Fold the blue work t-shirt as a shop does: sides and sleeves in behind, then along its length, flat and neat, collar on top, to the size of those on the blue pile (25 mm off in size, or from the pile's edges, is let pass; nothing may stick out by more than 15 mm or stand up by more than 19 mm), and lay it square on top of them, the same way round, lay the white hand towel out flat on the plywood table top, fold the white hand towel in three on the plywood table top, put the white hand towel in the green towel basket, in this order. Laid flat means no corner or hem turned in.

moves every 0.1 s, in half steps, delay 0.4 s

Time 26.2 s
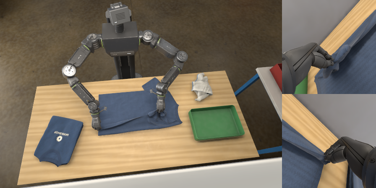C564 R427816330502598478509478403000t511532605i519542606m505543606r489538602l477540592e378744413 L540805363500599485505515599000t512466605i519456606m504457606r489462602l477460592e586757453

hold
hold
hold
hold
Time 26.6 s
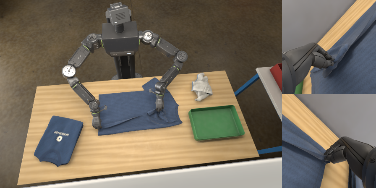C564 R426819332502597478509477403000t511532605i519542606m505543606r489538602l477540592e377746414 L540811366499599485504515599000t512465605i519456606m504457606r489462602l477460592e586759456

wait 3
R500492491 L501480480500502500500e495488484
R501486480497500501500 L504462459500504500500
R502482471 L506450442500506500500
R503480470e523492487 L507446436500506500500
R503478470496500498500e526486485 L507444436500508500500
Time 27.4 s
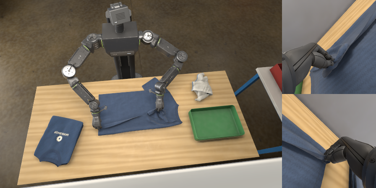C564 R426819332502597477509477403000t511532605i519542606m505543606r489538602l477540592e377746414 L540811366499599485503515599000t512465605i519456606m504457606r489462602l477460592e586759456

R503478470e525488486 L506442438500508500500
R503476470496500500500 L506442438501508498500
R503480470 L504446437500506500500
R503486468496500500500 L504458432497506501500
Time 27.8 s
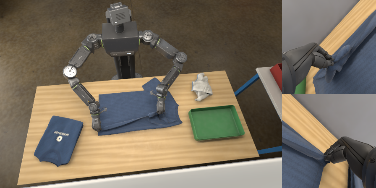C564 R427816326502597476509476403000t511532605i519542606m505543606r489538602l477540592e381745412 L541803355499599486507514599000t512466605i519456606m504457606r489462602l477460592e583756449

R502494467494500499500 L505472430493508501500
R503500468492500498500 L506484429491508500500
R503502468491500500500 L507488427489508499500
R503504468491500500500 L505488426490508502500
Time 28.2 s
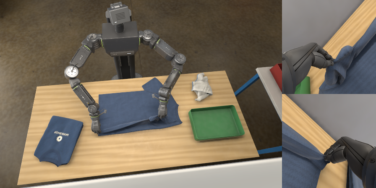C564 R427813321502597474509474404000t511532605i519542606m505543606r489538602l477540592e384744410 L542794344498599486511514598000t512466605i519456606m504457606r489462602l477460592e578752441

R502504467491500500500 L505490426490508502500
R502504467491500500500 L505490426490508502500
R503502470 L505490430488508501500
R502500479496500500500 L503492452
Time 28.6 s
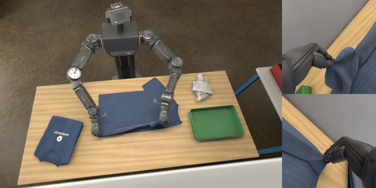C564 R428813314503595470509470405000t511533605i519542606m505543606r489538602l477540592e389746409 L543792331497598482516518597000t512466605i519456606m504457606r489462602l477460592e571752434

L501496476
hold
R500498504
L500498504
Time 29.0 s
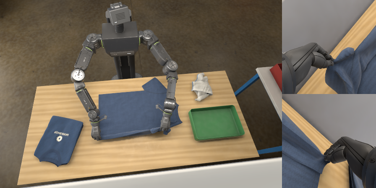C564 R429814309503594467509467406000t511533605i519542606m505543606r489538602l477540592e394749407 L544790319494597477521523595000t512465605i519456606m504457606r489462602l477460592e559752425

hold
hold
hold
L499498506
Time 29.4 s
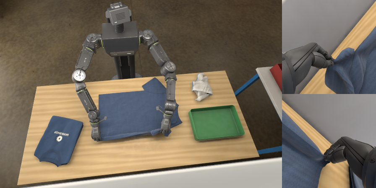C564 R429814308503594466509466406000t511533605i519542606m505543606r489538602l477540592e395750407 L545790318495597476521524595000t512465605i519456606m504457606r489462602l477460592e558752424

hold
hold
hold
hold
hold
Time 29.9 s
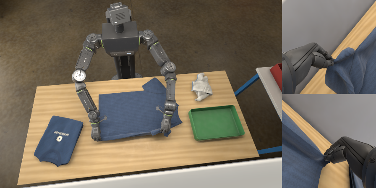C564 R429814308503594466509466406000t511533605i519542606m505543606r489538602l477540592e395750407 L544790318495597476521524595000t512465605i519456606m504457606r489462602l477460592e558752425

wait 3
L497498505
R499498506 B501500500
R498498508 L497498510 B502500500
R497498510 L497498510 B503501500
R495498513 L495498513 B504501500
R496498516 L496498516 B505501500
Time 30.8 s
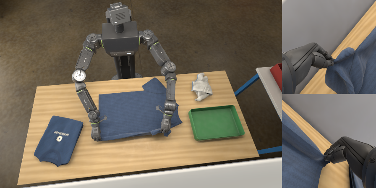C564 R429814308503594466509466406000t511533605i519542606m505543606r489538602l477540592e395750407 L544790318495597476521524595000t512465605i519456606m504457606r489462602l477460592e558752425

R497498519 L495496518 B506501500
R494498520 L493496521 B507502500
R494500524 L494498524 B509502500
R493500526 L493500526e522496514 B510502501
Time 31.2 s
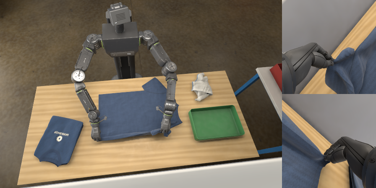C564 R429814308503594466509466406000t511533605i519542606m505543606r489538602l477540592e393750406 L544790318495597476521524595000t512465605i519456606m504457606r489462602l477460592e561752424

R492500528e478494507 L493500526 B510502501
R491498529 L491498529 B510502500
R490496531 L491496534 B511502500
R489498533 L490498536 B513502501
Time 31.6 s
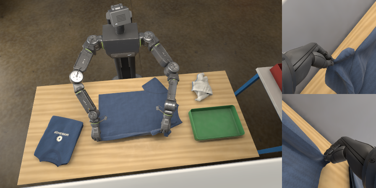C564 R429814307503594466509466406000t511533605i519542606m505543606r489538602l477540592e390750404 L545790317495597476521524595000t512465605i519456606m504457606r489462602l477460592e566753423

R491500534 L490498536 B514503501
R490500536 L490500536 B514503500
R491500538 L489500537 B514503500
R487496541 L487498541 B515503500
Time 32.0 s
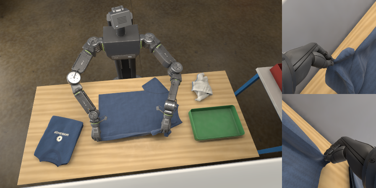C564 R429814307503594466509466406000t511533605i519542606m505543606r489538602l477540592e387748401 L545790318495597476520525595000t512465605i519456606m504457606r489462602l477460592e572752422

R486498543 L486498543 B515503501
R487500541 L486498543 B516503501
R489500542 L489498542 B516503501
R486498543e473496517 L486498543 B517503500
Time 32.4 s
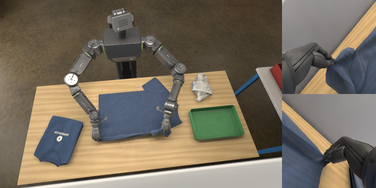C564 R430814307503594466509466406000t511533605i519542606m505543606r489538602l477540592e383748398 L545790317495597476520525595000t512465605i519456606m504457606r489462602l477460592e579752421

R488498544e472494519 L486500543 B517503500
R487498545e471496521 L486498544 B517504500
R486500543e474498520 L487498545 B517504501
R487498545 L489498546 B517503501
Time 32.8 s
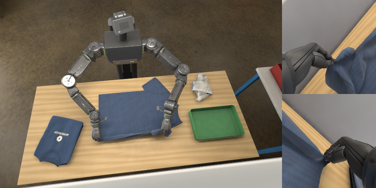C564 R430814307503594466509466406000t511533605i519542606m505543606r489538602l477540592e379748395 L545790317495597476520525595000t512465605i519456606m504457606r489462602l477460592e585753418

R488498544 L487500545 B517503501
R486500544 L486500544 B517503500
R486500543 L486498543 B517504500
R486500543 L486498543 B516503500
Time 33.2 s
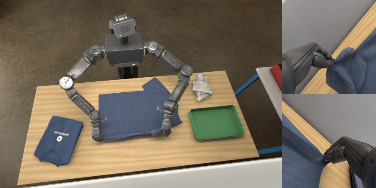C564 R430814307503594466510466407000t511533605i519542606m505543606r489538602l477540592e376748391 L546790318495597476520525595000t512465605i519456606m504457606r489462602l477460592e591753416

R487498541 L489498542 B516503501
R487498541 L486498543 B516503501
R487498541 L487498541 B515503500
R488500539 L489500537 B514503500
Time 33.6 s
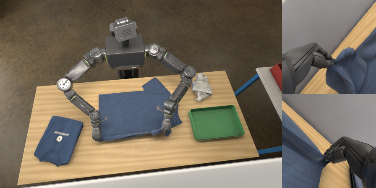C564 R430814307503594466510466406000t511533605i519542606m505543606r489538602l477540592e374748388 L546790318495597476520524595000t512465605i519456606m504457606r489462602l477460592e596753413

R489498537 L489498537 B514503501
R490500536e483498518 L489498537 B514503501
R491500534e485494515 L490500536e509494514 B513503500
R490500531 L490500531 B512503500
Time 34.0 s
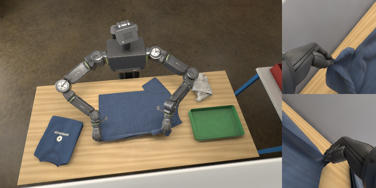C564 R430814307503594466510466407000t511533605i519542606m505543606r489538602l477540592e372748386 L546790318495597476520524595000t512465605i519456606m504457606r489462602l477460592e600753410

R490498531 L490498531 B511502500
R491498529 L491498529 B510502500
R492498528 L490498527 B510502500
R494498524 L494498524 B509502501
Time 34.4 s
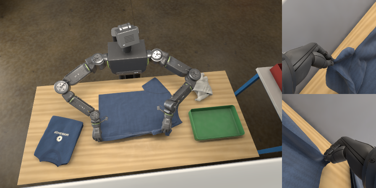C564 R431814307504594466510466406000t511533605i519542606m505543606r489538602l477540592e371747384 L546790318495597476520524595000t512465605i519456606m504457606r489462602l477460592e603753408

R494498520 L496500520 B508501501
R495498518 L494500520 B506501500
R493498517 L493498517 B505501500
R494498515 L494498515 B505501500
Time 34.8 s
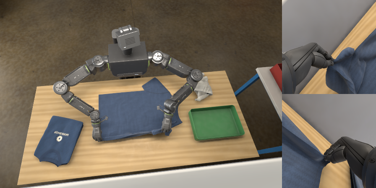C564 R431814307504594466510466407000t511533605i519542606m505543606r489538602l477540592e370747382 L546790318495597476520524595000t512465605i519456606m504457606r489462602l477460592e606752406

R498500512 L498498512
B502500500
R499500506 L499498506
hold
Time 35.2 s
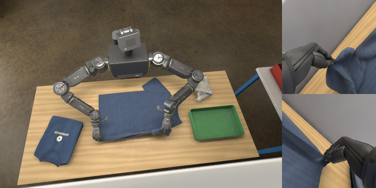C564 R431814308504594466510466407000t511533605i519542606m505543606r489538602l477540592e369747382 L546790319495597476520524595000t512465605i519456606m504457606r489462602l477460592e607752405

hold
hold
hold
hold
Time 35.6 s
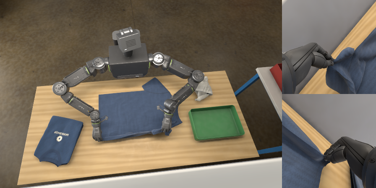C564 R431814308504594466510466407000t511533605i519542606m505543606r489538602l477540592e369747382 L546790319495597476520524595000t512465605i519456606m504457606r489462602l477460592e607752405

hold
R498500495504500500500 L499508484503502499500
R497502489509500500500 L499518463508504498500
R498506483512502502500 L500526445511506497500
R497506480514502503500 L498530440511508497500
R497506480515502501500 L498530440511508497500
R495504484515500501500 L499530443511508497500
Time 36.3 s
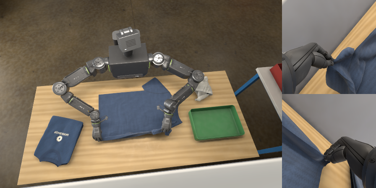C564 R430814308504594467510467406000t511533605i519542606m505543606r489538602l477540592e369747381 L546791318495597477520523595000t512465605i519456606m504457606r489462602l477460592e606753403

R497504485513500500500 L499528443510506498500
R495506484514502503500 L499530443510506498500
R498508483514502503500 L500538448508506498500
R499512484515500501500 L502546454509506496500
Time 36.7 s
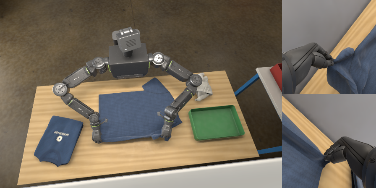C564 R430815304502597476509475404000t511532605i519542606m505543606r489538602l477540592e371746378 L546796308496599484525516596000t512465605i519456606m504457606r489462602l477460592e601755394

R502514488515500501500 L504550459509504496500
R501514489515500501500 L503552461508504498500
R501514489513500500500 L504552462506504497500e459512462
R501516489513500500500 L504554462506504497500
